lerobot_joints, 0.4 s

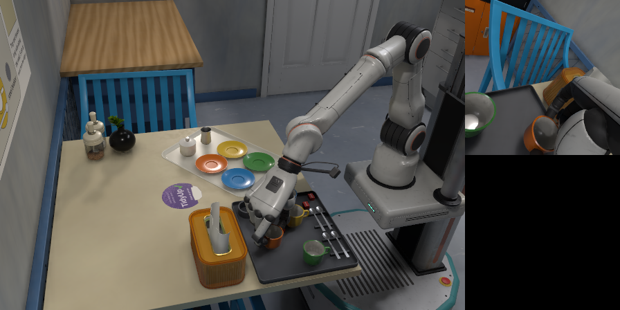R joints -22 12 109 12 27 -34, 612 277 789, 1 0 -100, 82 57 1, 30, tips 22 31 160, 23 101 160, 9 64 89, -15 61 80, -31 59 72. Torso joints 299. Base. Camera 950 1082 1655, -22 -79 -57, -97 25 3
{"j1.pos": -22.0, "j2.pos": 12.3, "j3.pos": 108.6, "j4.pos": 12.4, "j5.pos": 26.9, "j6.pos": -34.4, "grip.pos": 22, "thumb_x.pos": 22.5, "thumb_y.pos": 31.5, "thumb_z.pos": 159.7, "index_x.pos": 22.8, "index_y.pos": 101.1, "index_z.pos": 159.5, "middle_x.pos": 9.3, "middle_y.pos": 64.3, "middle_z.pos": 88.7, "ring_x.pos": -14.6, "ring_y.pos": 60.9, "ring_z.pos": 79.5, "little_x.pos": -31.0, "little_y.pos": 59.2, "little_z.pos": 72.3, "t1.pos": 299.2, "forward.pos": 0.0, "left.pos": 0.0, "turn_left.pos": 0.0}

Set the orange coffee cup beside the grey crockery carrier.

{"j1.pos": -22.2, "j2.pos": 12.3, "j3.pos": 109.1, "j4.pos": 12.6, "j5.pos": 26.2, "j6.pos": -34.3, "grip.pos": 11, "thumb_x.pos": 23.5, "thumb_y.pos": 46.5, "thumb_z.pos": 155.7, "index_x.pos": 24.8, "index_y.pos": 87.1, "index_z.pos": 154.5, "middle_x.pos": 9.3, "middle_y.pos": 64.3, "middle_z.pos": 88.6, "ring_x.pos": -15.0, "ring_y.pos": 61.4, "ring_z.pos": 78.9, "little_x.pos": -30.3, "little_y.pos": 59.1, "little_z.pos": 72.4, "t1.pos": 299.2, "forward.pos": 0.0, "left.pos": 0.0, "turn_left.pos": 0.0}
